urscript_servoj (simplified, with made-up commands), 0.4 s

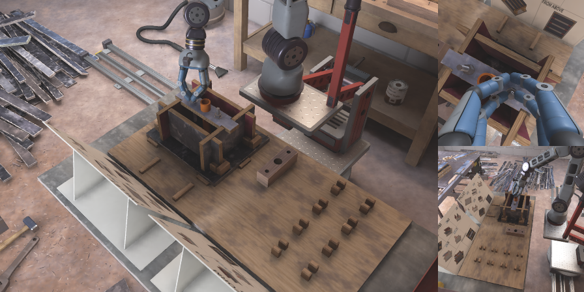R joints 20 -4 133 31 39 17, 682 -56 1072, 36 22 -91, 51 -86 0, 0, tips 18 -8 146, 18 5 146, -18 12 147, -18 -12 147. Torso joints 399. Camera 1382 783 1984, -48 -49 -73, -70 71 -2
servoj([0.3465, -0.0772, 2.3279, 0.5428, 0.6800, 0.2937])
rq_move(255)
set_thumb([0.018, -0.008, 0.146])
set_index([0.018, 0.005, 0.146])
set_middle([-0.018, 0.012, 0.147])
set_ring([-0.018, -0.012, 0.147])
set_torso([0.399])

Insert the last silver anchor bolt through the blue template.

servoj([0.3460, -0.0730, 2.3313, 0.5455, 0.6738, 0.2898])
set_thumb([0.018, -0.007, 0.145])
set_index([0.018, 0.003, 0.144])
set_middle([-0.018, 0.006, 0.145])
set_ring([-0.018, -0.006, 0.145])
